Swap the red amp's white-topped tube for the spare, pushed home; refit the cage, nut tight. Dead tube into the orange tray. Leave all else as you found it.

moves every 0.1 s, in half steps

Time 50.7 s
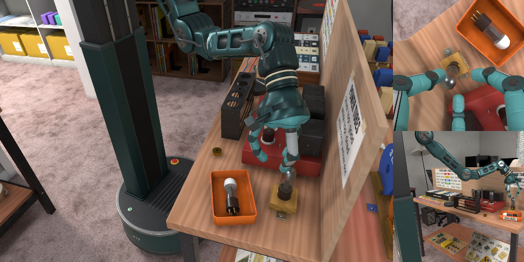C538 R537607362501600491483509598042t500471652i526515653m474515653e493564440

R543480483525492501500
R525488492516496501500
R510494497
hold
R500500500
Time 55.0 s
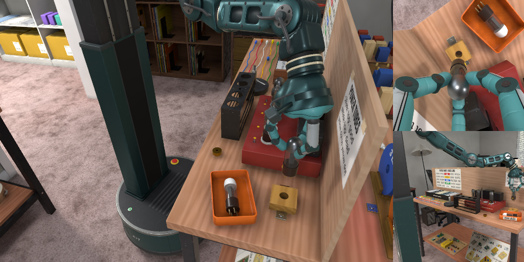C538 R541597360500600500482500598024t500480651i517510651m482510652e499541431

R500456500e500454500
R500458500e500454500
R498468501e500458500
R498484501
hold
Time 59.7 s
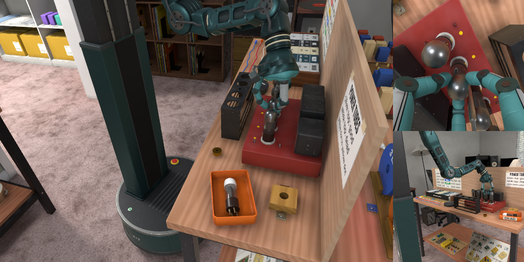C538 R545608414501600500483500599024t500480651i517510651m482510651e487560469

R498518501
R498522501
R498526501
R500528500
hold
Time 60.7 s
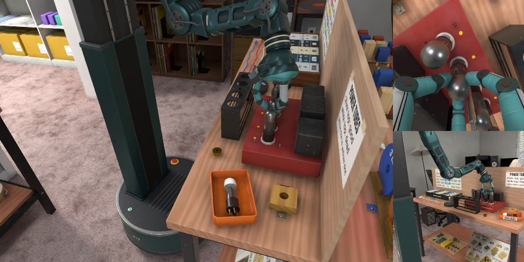C538 R544608414501600500483500599024t500480651i517510651m482510651e487561469

R500496500
R500494500
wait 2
R500496500t500514493i481489489m519489489
R500498500t500499500i499500500m501500500
Ri501500500m499500500
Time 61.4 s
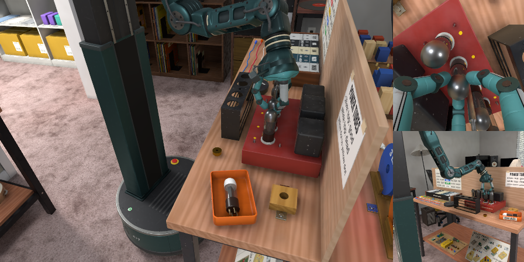C538 R544608414501600500483500599027t500478651i519511652m481511652e487560469

R500498500t500499500i501500500m499500500
R500498500t500499499i501500499m499500499
R500496500t500498499i501501499m499501499
R500486500t500491501i509505500m492505500
R500472500t500485502i514508501m487507501
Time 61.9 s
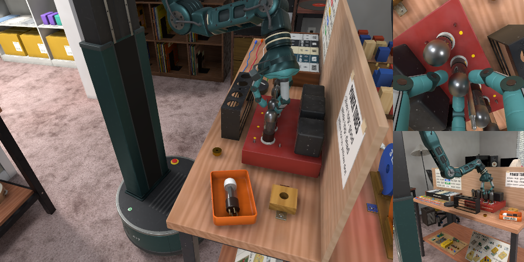C538 R545606414501600500483500599040t500471651i524514652m476514652e487560468

R498448501t500481502i517510501m484509501
R497426504t500481501i516509501m483510501
R495416513t500483500i515509500m484509500
R490422529
R480454554
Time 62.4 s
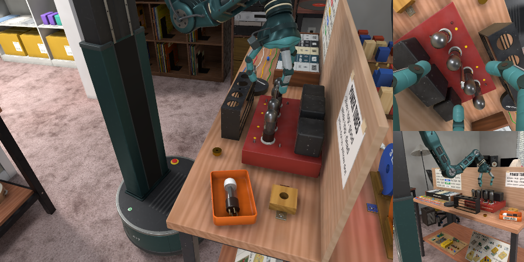C538 R543587418502600500483500599090t500446653i546527652m454527652e490559468

R469492573
R467524581
R468540580
R469548578501502502500
R470550575
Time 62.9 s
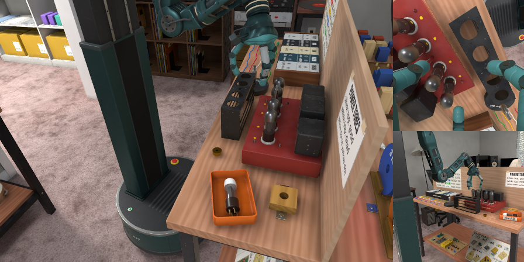C538 R535595439501600500484500599092t500445652i547527652m453527652e478565479

R472550570
R476550563
R485542541
R494534519
R499518503
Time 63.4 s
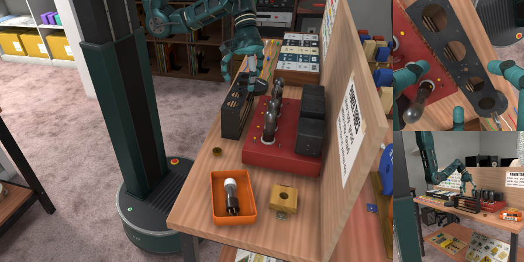C538 R530606450500600500484500599092t500445652i547527652m453527652e467568486

hold
hold
R500500500
hold
R498508501
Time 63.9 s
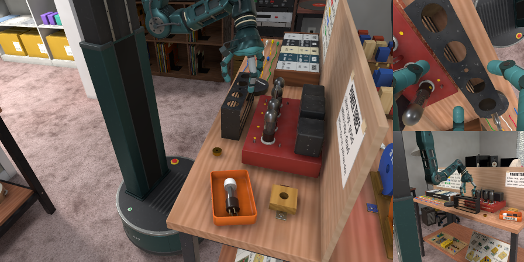C538 R530606450501600500484500599092t500445652i547527652m453527652e467568486

R500518500
R500530500
R500534500
R498532501
R500524500498500501500
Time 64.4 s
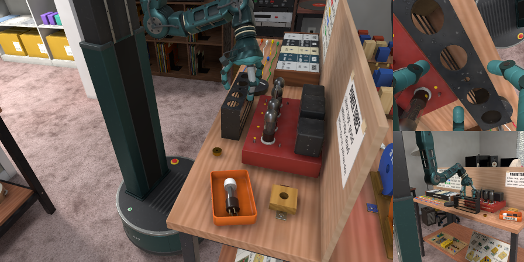C538 R530614450500600500484500599092t500445652i547527652m453527652e465568486

R500512500
hold
R500500500
hold
Rt500503500i497499500m503498500
Rt500508500i493496500m507496500
Rt500512500i489494500m511494500
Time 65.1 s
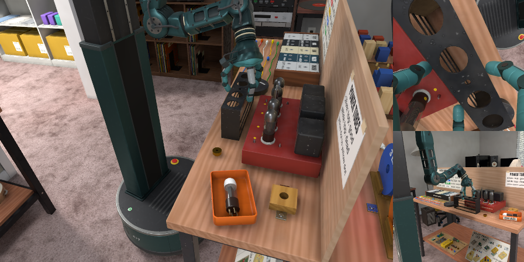C538 R530615450500600499484501599083t500451653i543525652m457525652e465568487

Rt500512500i490494500m510494500
Rt500504499i493496499m506496499
Rt500516496i477487494m521488494
Rt500528491i463478485m535480485
Rt500531489i459476481m537478482
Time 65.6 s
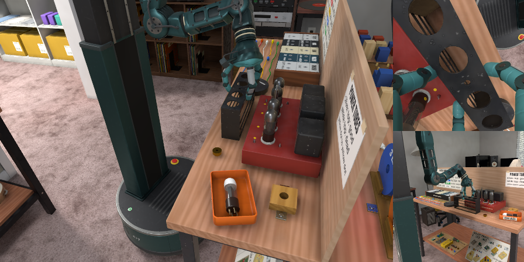C538 R530615450500600499484500599068t500461651i542524652m466520651e465568487

R500498500t500527490i458476481m535480483
R500490500t500523492m533481484
R500480500m531483486
R500468500
R500460500m531483485
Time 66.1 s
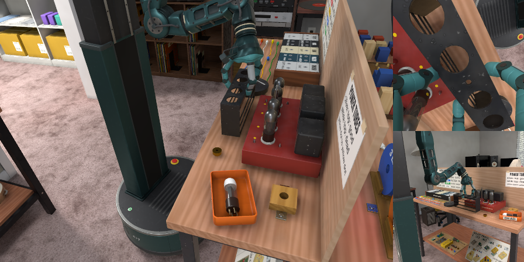C538 R530610450500600499484501599066t500463650i543525652m468519651e466568486

R500458500m531484485
R500464500m531484485
R500478500m532484486
Rm532484486
Rm532485485
Rm532485485
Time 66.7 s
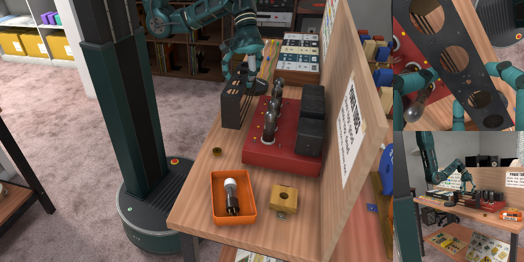C538 R530604450500600499484501599066t500463650i543525652m468519651e467568486

R500496500m532485485
R500486500501500502500m532485485
R502470499m533486485
R505442493502500504500m533486485
R506420486503498505500m533486485
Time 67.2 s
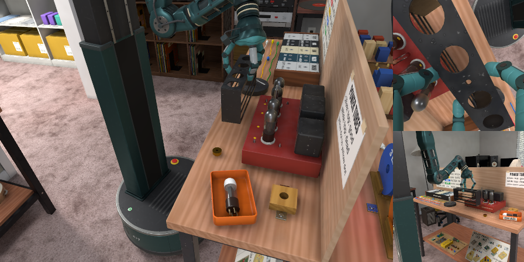C538 R531598450499600500484500599066t500463650i543525652m468519651e471567485

R506408472502496504500m533487485
R505406460501494502500m533487485
R508406449501494502500m533487485
R514412442500492500500m533487485
R524422439500492500500t500521493m533487486
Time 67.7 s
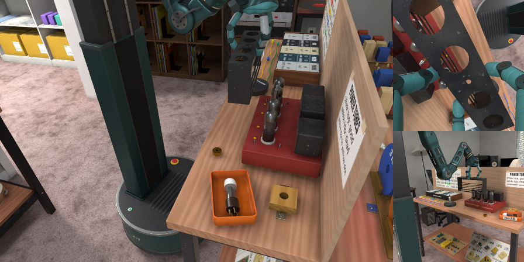C538 R534573437497600501478499598066t500463650i543525652m468519651e487562475

R533434439500494500500i457476481m533488485
R542452446m533488485
R547468455m533488485
R551486464498502501500m533488485
R552502470500506500500i457476481m533488485
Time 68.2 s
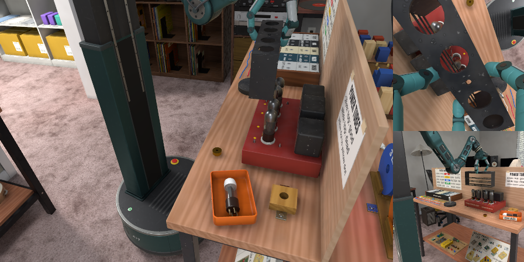C538 R544564425497600501477498597066t500463650i543525652m468519651e501553465

R543528479500508500500i457476481m533489485
R531554487499510498500i457476481m533489486
R518578496t501520493i457476481m533489486
R510592497i457476481m533489486
R504594500i457476481m533489486
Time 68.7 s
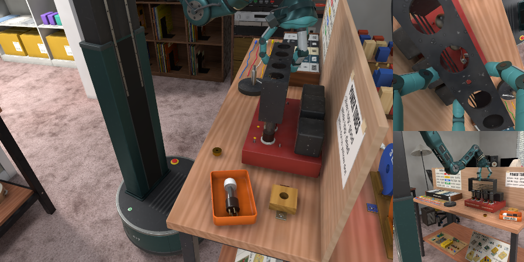C538 R552582422497600501482498598066t500463650i543525652m468519651e500554466

R500588500i457476481m533490486
R498566501i457476481m533490486
R498542501i457476481m533490486
R500518500t501520494i457476481m533490486
Ri457476481m533490486
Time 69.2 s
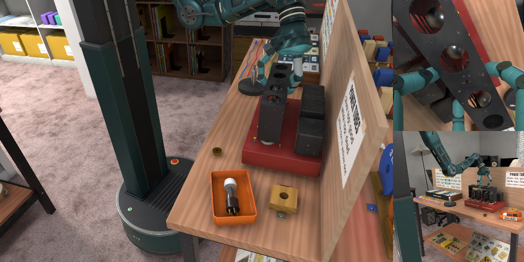C538 R552595422497600501482498598066t500463650i543525652m468519651e495557469

Ri457476481m533491486
Ri457476481m533491486
Ri457476481m533491486
R498504501499502503500t501519493i457476481m533491486
R498510501t501519493i457476481m533491486
R500512500499502503500t501519494i457476481m533491487
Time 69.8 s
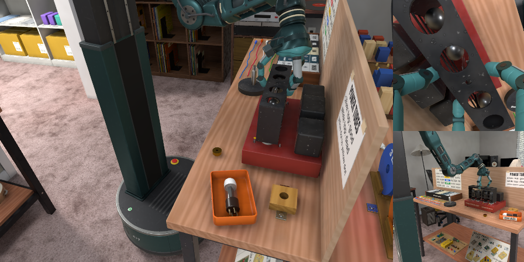C538 R552597422496600501483499599066t500463651i543525652m468519651e495557469

R500514500t501519494i457476481m533492487
R500512500t501519494i457476481m533492487
R498512501t501519494i457476481m533492487
Rt501519494i457476481m533492487
Rt501519494i457476481m533492487
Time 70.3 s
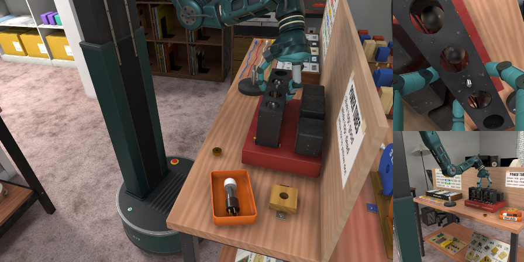C538 R552600422496600500483499599066t500463651i543525652m468519651e494558469

Rt501519494i457476481m533493487
Rt501519494i457476481m533493487
R500500500t501514496i466481489m524490492
Rt500505499i488493498m509498498
R498498501500500500500t500499500i500500501m499500500
Rt500499500i501500500
R500500500t500498500m499501500
Rt500498500i501500500m499501500
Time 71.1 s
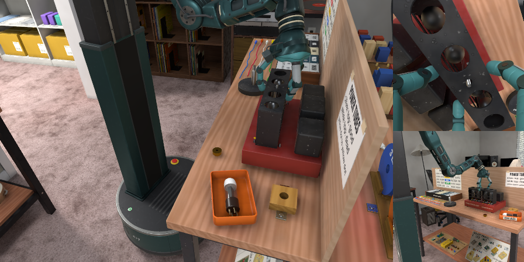C538 R552600422496600500483499599071t500460651i546526653m466520651e494558469

Rt500493500i503502499m494504500
Rt500486501i507504500m487507501
Rt500489501m489506501
Ri502501500
R500498500i498499500
